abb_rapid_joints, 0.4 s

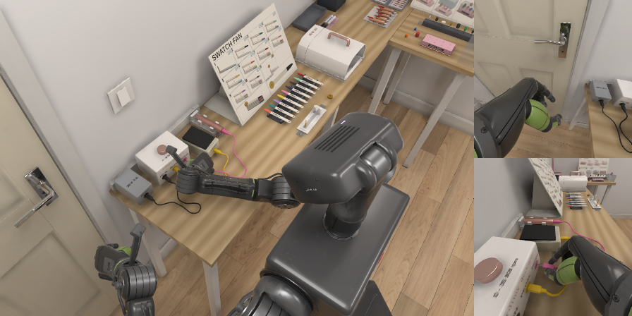R joints 31 -1 -35 76 -35 -105 136, 565 -166 37, 59 -13 -80, -20 -98 1, 2, tips 17 33 124, 16 56 126, 7 45 63, -11 43 56, -22 42 51. L joints 16 54 -17 133 35 -74 87, 460 220 185, 28 -53 -80, -88 -48 0, 17, tips 15 -24 124, 15 -70 125, 6 -43 74, -10 -40 66, -22 -39 60. Torso joints 420. Base. Camera -10 389 1119, 34 -49 -80, -81 -58 1
T_ROB_R: MoveAbsJ [31.4,-1.4,-35.0,76.4,-35.5,-104.9,136.2], vmax, fine, tool0;
T_ROB_R: g_MoveTo 1.9;
T_ROB_R: Set_thumb [16.6,33.5,124.5];
T_ROB_R: Set_index [16.0,56.2,125.6];
T_ROB_R: Set_middle [6.5,44.5,63.2];
T_ROB_R: Set_ring [-10.5,42.5,56.2];
T_ROB_R: Set_little [-22.0,41.7,51.4];
T_ROB_L: MoveAbsJ [16.3,53.6,-17.1,133.2,35.0,-73.8,87.1], vmax, fine, tool0;
T_ROB_L: g_MoveTo 17.2;
T_ROB_L: Set_thumb [14.9,-24.2,124.1];
T_ROB_L: Set_index [15.2,-69.5,125.0];
T_ROB_L: Set_middle [6.1,-43.4,74.2];
T_ROB_L: Set_ring [-10.1,-40.0,66.0];
T_ROB_L: Set_little [-21.6,-39.2,59.8];
Set_torso [419.9];
Set_base [0.0,0.0,0.0];

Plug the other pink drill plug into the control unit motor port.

T_ROB_R: MoveAbsJ [32.5,-1.8,-34.6,74.7,-35.3,-104.1,136.2], vmax, fine, tool0;
T_ROB_R: g_MoveTo 0.6;
T_ROB_R: Set_thumb [16.7,41.3,122.4];
T_ROB_R: Set_index [17.1,48.6,123.2];
T_ROB_R: Set_middle [6.5,44.6,63.2];
T_ROB_R: Set_ring [-10.7,42.8,55.9];
T_ROB_R: Set_little [-21.3,41.2,51.2];
T_ROB_L: g_MoveTo 16.9;
T_ROB_L: Set_thumb [14.7,-24.1,124.1];
T_ROB_L: Set_index [15.0,-68.3,124.9];
T_ROB_L: Set_middle [6.3,-43.5,74.1];
T_ROB_L: Set_ring [-10.2,-40.7,65.3];
T_ROB_L: Set_little [-21.5,-39.3,59.5];
